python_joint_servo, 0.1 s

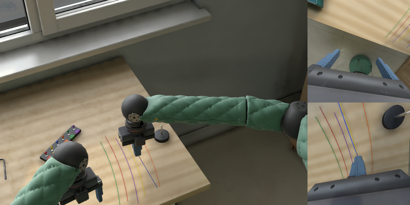R joints 82 29 -86 83 -97 89 -113, 892 -84 820, 0 0 -100, -21 -98 0, 0. L joints 87 50 -80 114 91 -98 64, 704 208 957, 0 0 -100, 0 -100 0, 110. Torso joints 562. Camera -101 458 2152, 61 -37 -70, -53 -85 -1
right.servo_j([1.431, 0.498, -1.495, 1.447, -1.701, 1.554, -1.981])
right.gripper.move(0.000)
left.servo_j([1.527, 0.878, -1.394, 1.997, 1.596, -1.710, 1.119])
left.gripper.move(0.110)
torso.move(0.562)

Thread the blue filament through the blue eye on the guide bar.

right.servo_j([1.433, 0.458, -1.503, 1.417, -1.711, 1.544, -2.066])
